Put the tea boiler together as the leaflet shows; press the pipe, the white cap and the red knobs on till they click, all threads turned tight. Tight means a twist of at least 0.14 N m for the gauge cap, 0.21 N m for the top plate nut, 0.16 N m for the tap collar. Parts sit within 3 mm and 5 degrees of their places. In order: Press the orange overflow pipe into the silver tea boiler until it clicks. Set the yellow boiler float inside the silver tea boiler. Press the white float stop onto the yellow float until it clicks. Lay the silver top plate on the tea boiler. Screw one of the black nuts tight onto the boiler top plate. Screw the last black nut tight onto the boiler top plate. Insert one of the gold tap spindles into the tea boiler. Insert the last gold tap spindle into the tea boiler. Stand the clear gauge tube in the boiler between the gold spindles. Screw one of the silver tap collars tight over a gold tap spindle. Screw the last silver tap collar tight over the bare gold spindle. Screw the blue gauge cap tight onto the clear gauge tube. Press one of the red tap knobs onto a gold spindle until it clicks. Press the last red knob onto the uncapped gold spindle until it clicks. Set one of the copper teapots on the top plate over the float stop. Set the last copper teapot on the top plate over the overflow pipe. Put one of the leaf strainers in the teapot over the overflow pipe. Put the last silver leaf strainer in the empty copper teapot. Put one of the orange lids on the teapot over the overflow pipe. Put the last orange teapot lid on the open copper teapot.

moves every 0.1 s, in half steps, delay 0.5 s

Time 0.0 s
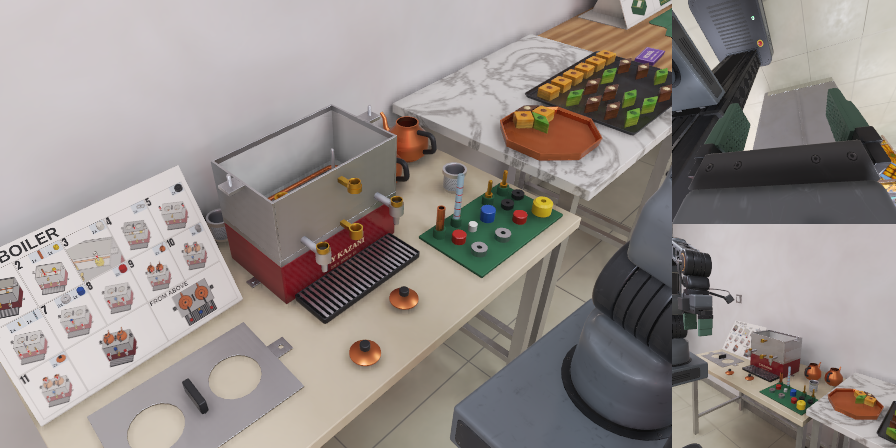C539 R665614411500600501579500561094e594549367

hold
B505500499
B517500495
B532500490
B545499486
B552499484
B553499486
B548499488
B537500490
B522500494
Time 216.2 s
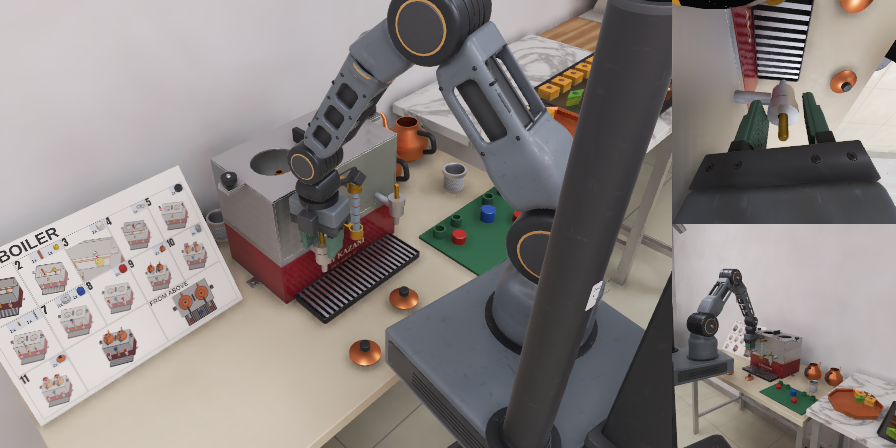C539 R484682450500600500589500455043e527565420

R500500500500392500500
R500500500500392500500
R500500500500394500500
R500500500500392500500
R500500500500392500500
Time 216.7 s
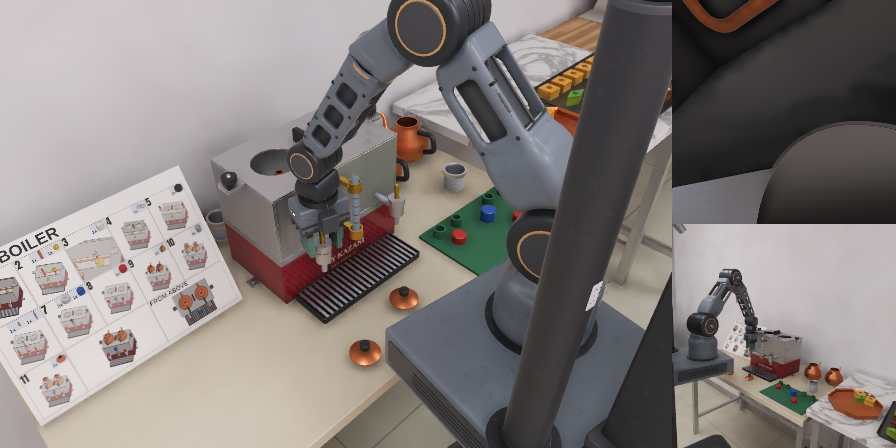C539 R484682451500600500584500554043e527565420

R502500501500392500500
R502500501500410500500
R500498500500452500500
R500500500500486500500
R500500500
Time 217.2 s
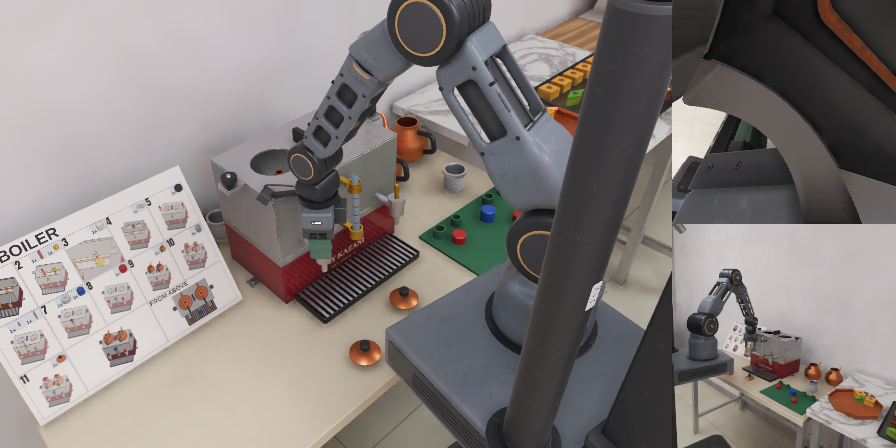C539 R484682451500600500497500600043e527565420

R500500500
R500500500500500500460
R500500500500500500460
R500500500500500500460
hold
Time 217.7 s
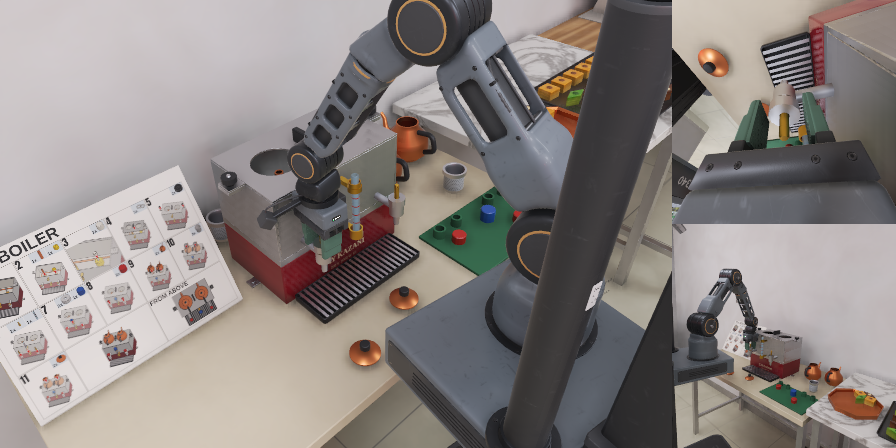C539 R484682451500600500439500579043e527565420

R500500500500500500463
hold
R500500500498518499500
R500500500498560499500
R500500500500594500500
R500500500500606500500
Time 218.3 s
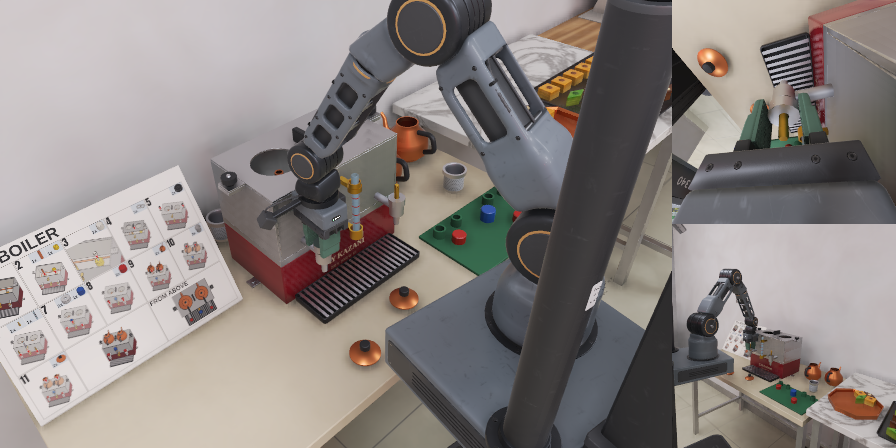C539 R484682451500600500439500579034e527565420

R500500500500608500500
R501500498500608500500
R501500498500608500500
R501500498500608500500
R501500498500608500500
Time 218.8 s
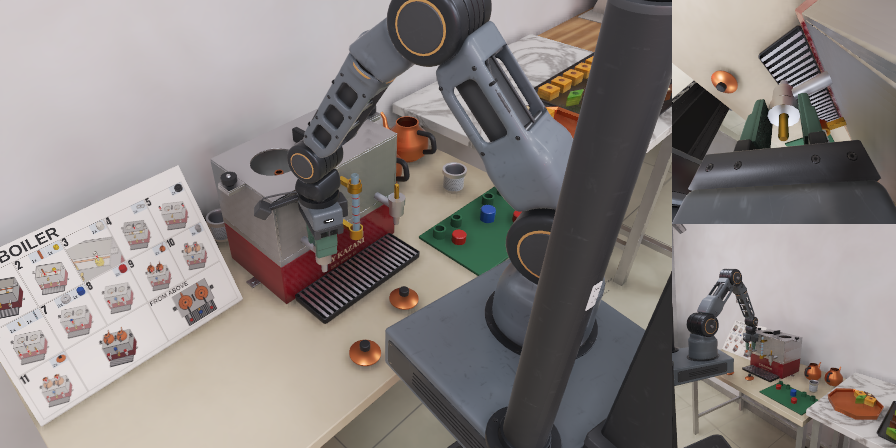C539 R484682451499600500475500597034e527565420

R501500498500608500500
R501500498500608500500
R501500498500608500500
R501500498500608500500
R500500500500608500500
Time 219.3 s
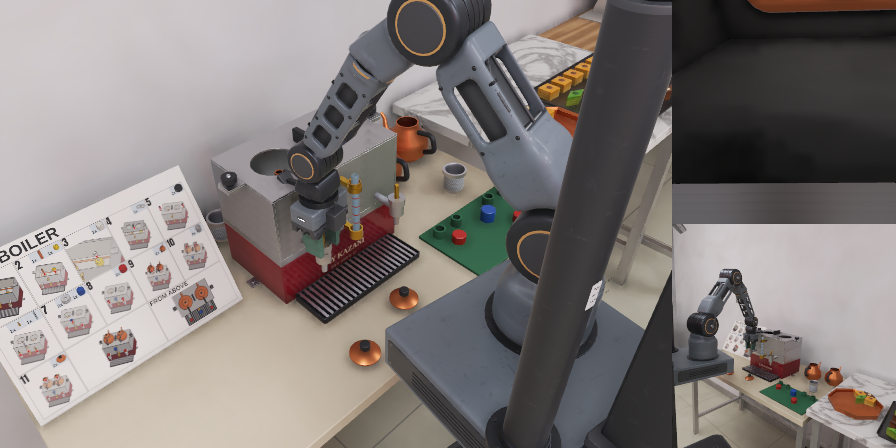C539 R484682451500600500570500571034e527565420

R500500500500608500500
R500500500500608500500
R501500498500592500500
R501500498500550500500
hold
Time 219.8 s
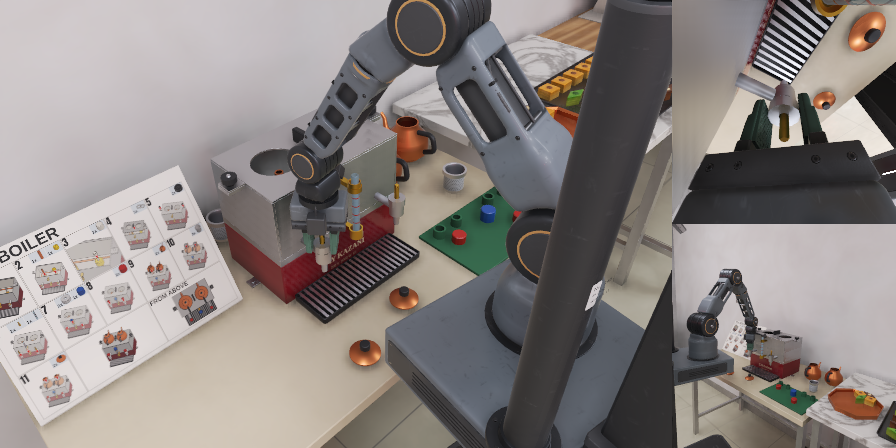C539 R484682451500600500597500477034e527565420

hold
R500500500498500499510
R500500500500500500509
R500500500500498500500
hold
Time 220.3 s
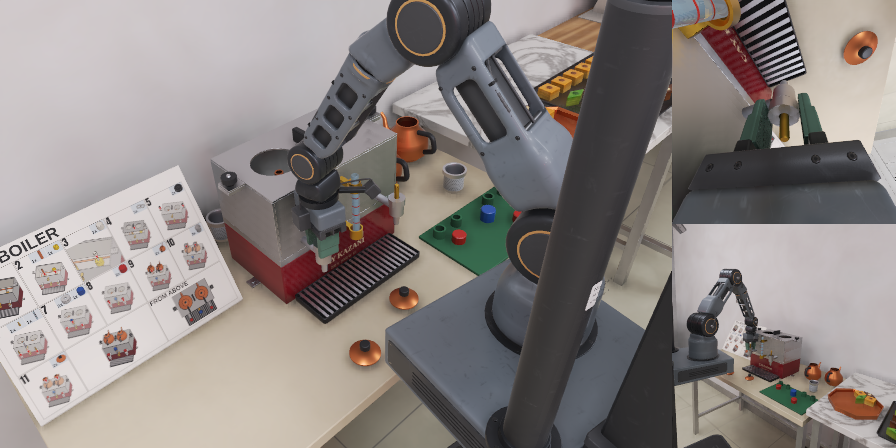C539 R484682451500600500548500412034e527565420

R500500500500496500500
R500500500500464500500
R500500500500420500500
R500500500500398500500
R500500500500392500500
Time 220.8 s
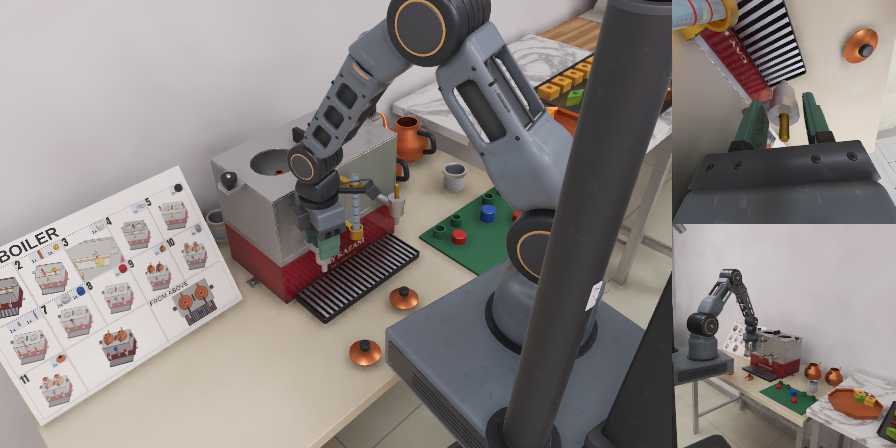C539 R484683451500600500548500412043e527566420

R500498500500392500500
R500498500500392500500
R500500500498392499500
R500500500498392499500
R500500500500392500500
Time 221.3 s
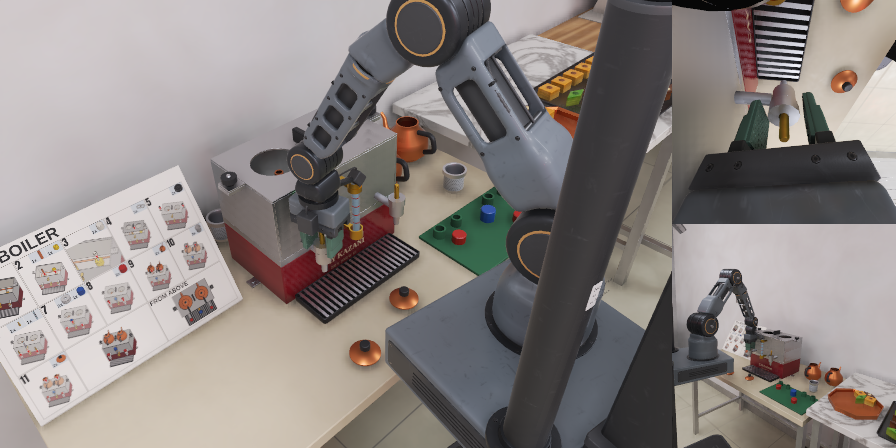C539 R484683451500600500589500455043e527566420

R500500500500392500500
R500500500500392500500
R500500500500392500500
R502500501500392500500
R500500500500392500500
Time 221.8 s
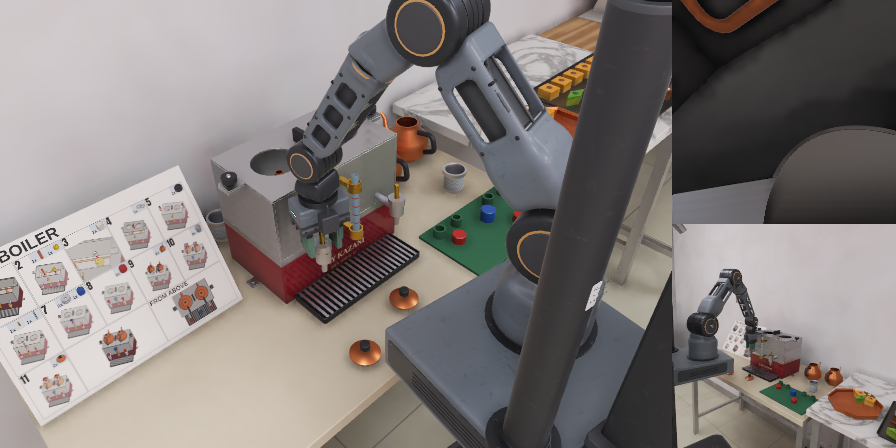C539 R484682451500600500584500554043e526566420

R500500500500392500500
R500500500500396500500
R500500500500430500500
R500500500500472500500
hold
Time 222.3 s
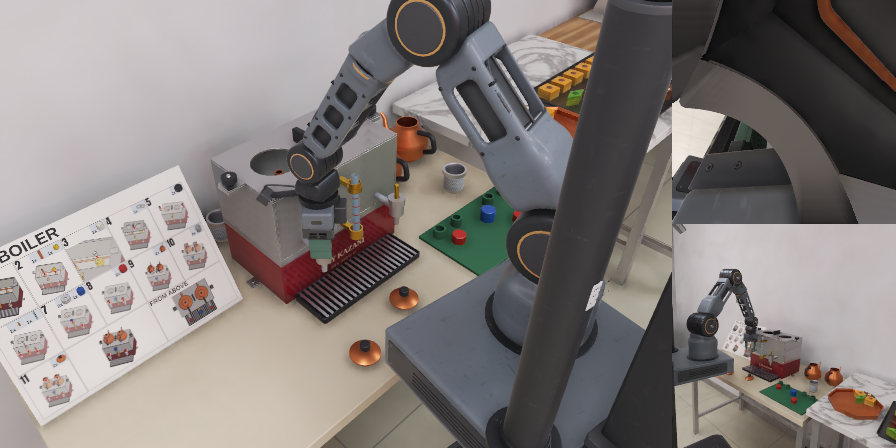C539 R484682451500600500497500600043e527566420

hold
R500500500500500500460
R500500500500500500460
R500500500500500500460
R500500500500500500463
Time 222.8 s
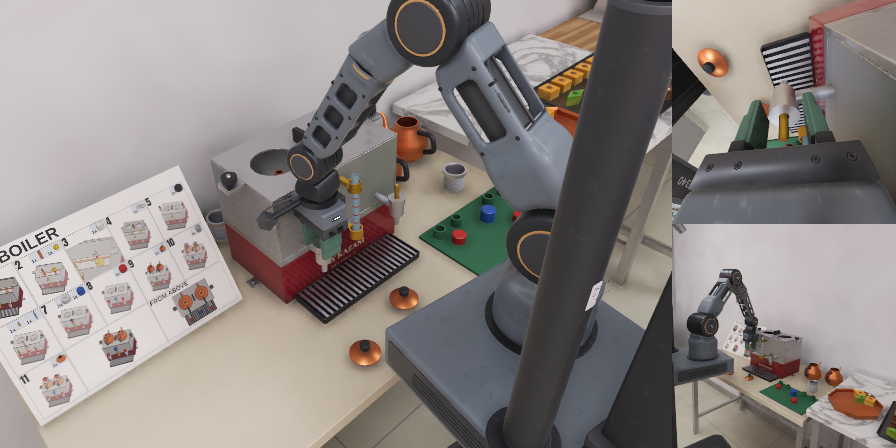C539 R484682451500600500439500579043e527566420

R502500501500504500500
R502500501500538500500
R502500501500580500500
R502500501500602500500
R502500501500608500500
R501500498500610500500
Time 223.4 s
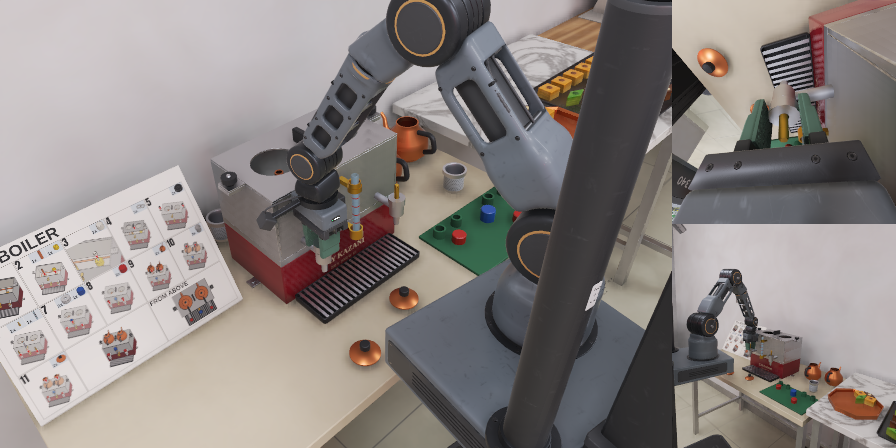C539 R484682451500600500439500579034e526566420

R501500498500610500500
R501500498500608500500
R501500498500608500500
R501500498500608500500
R501500498500608500500
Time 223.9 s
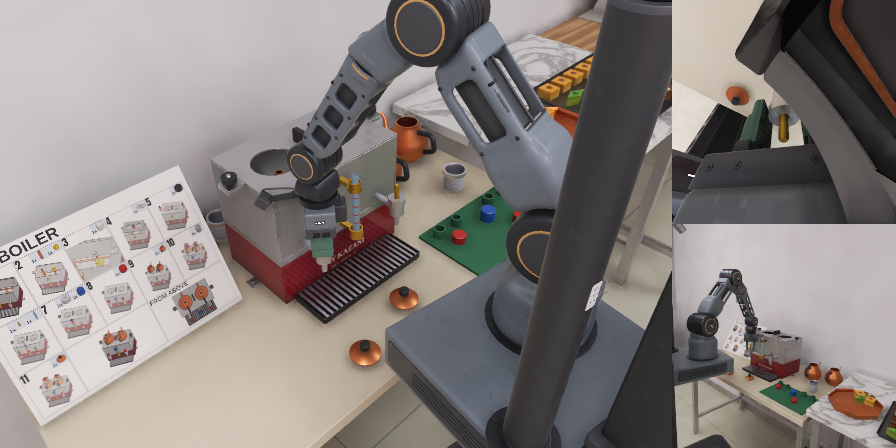C539 R483683451500600500505500600034e526566420

R501500498500608500500
R501500498500608500500
R501500498500608500500
R501500498500608500500
R501500498500608500500
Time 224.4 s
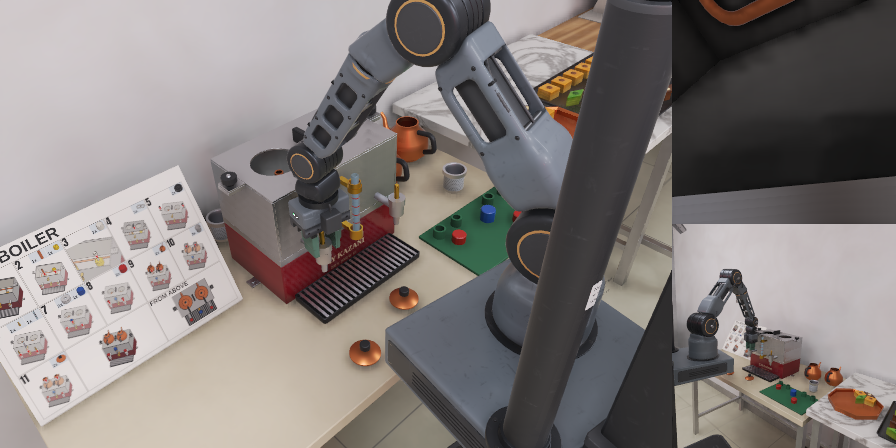C539 R484683451500600500589500547034e527566420

R501500498500606500500
R500500500500572500500
hold
R500500500500504500500
hold
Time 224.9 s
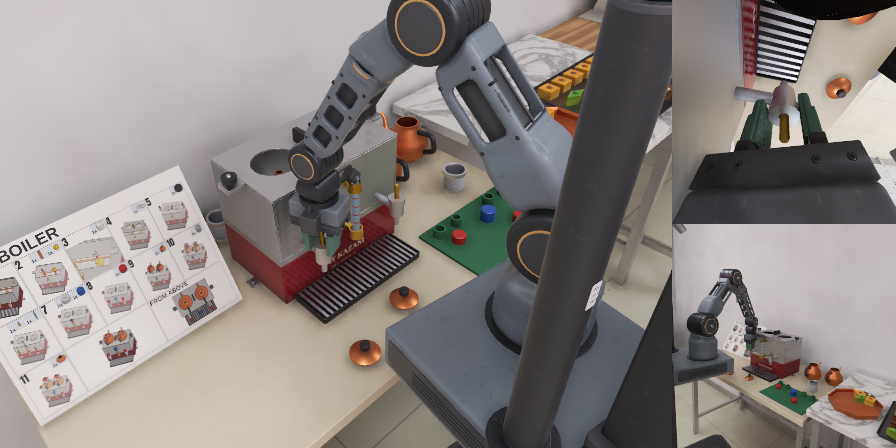C539 R484683451499600500585500448034e527566420

R498500499500500500510
R498500499500500500509
hold
hold
R502500501500498500500
R502500501500460500500
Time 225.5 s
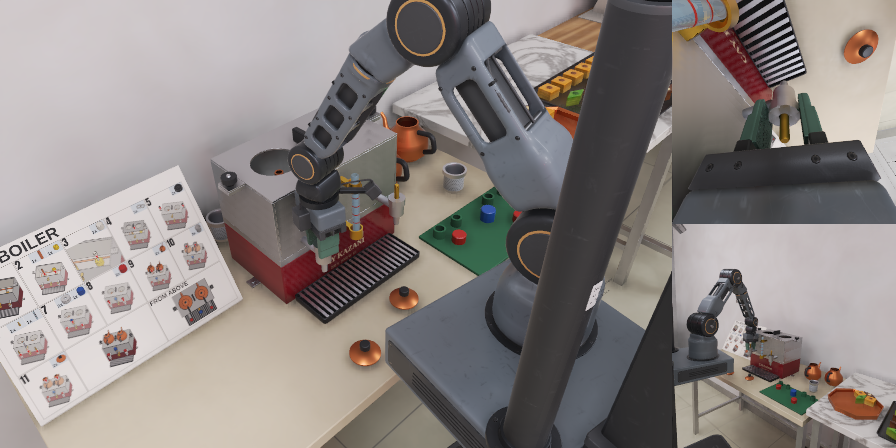C539 R484683451499600500548500412034e527566420

R500498500500412500500
R500498500500390500500
R500500500500384500500
R500500500500382500500
R500500500500382500500
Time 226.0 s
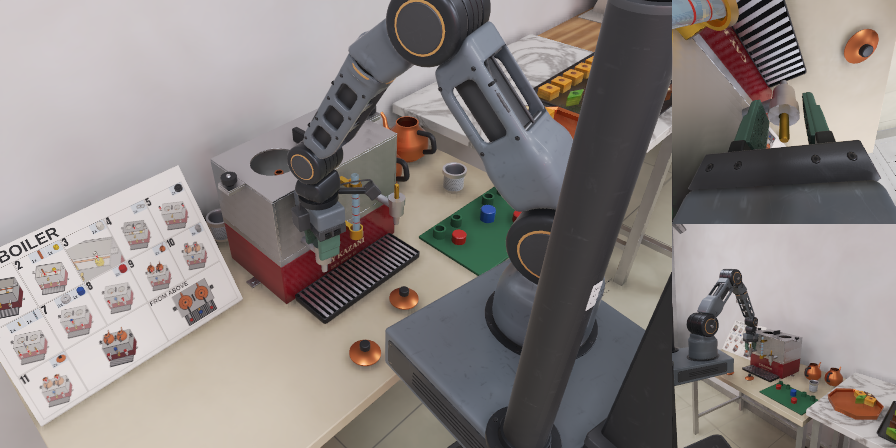C539 R484683451500600500548500413043e526566420

R500500500500384500500
R500500500500384500500
R500500500500382500500
R500500500500382500500
R500500500500384500500
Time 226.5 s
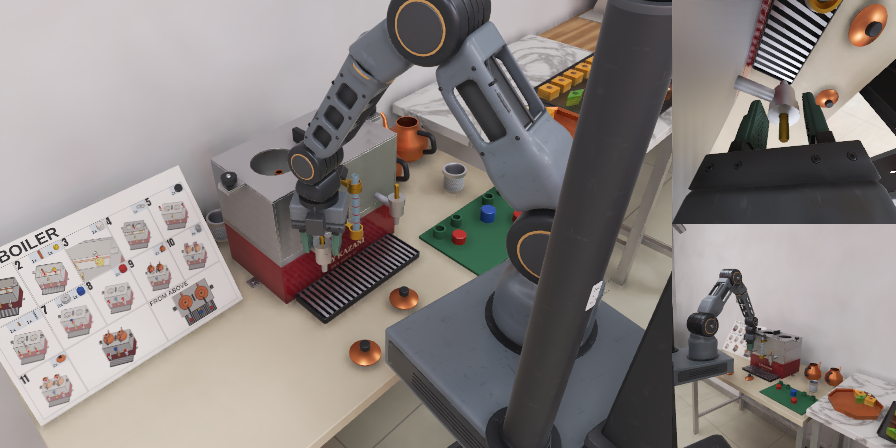C539 R484683451499600500600501492043e527566420

R500500500500384500500
R500500500500382500500
R500500500500386500500
R500500500500424500500
R500500500500470500500
